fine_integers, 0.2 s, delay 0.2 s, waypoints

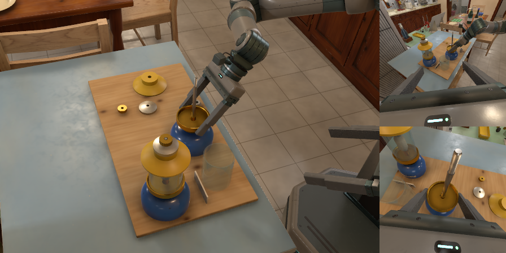R 685 -304 109, 62 -6 -78, -10 -99 0, 95. L 612 69 302, 35 -79 -51, -90 -44 7, 128. Camera 1146 358 929, -39 -57 -73, -85 52 5
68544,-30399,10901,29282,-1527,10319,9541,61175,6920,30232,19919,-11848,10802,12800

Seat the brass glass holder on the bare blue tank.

68536,-30362,9875,29270,-1522,10356,8500,61145,6890,30252,19910,-11844,10818,12800
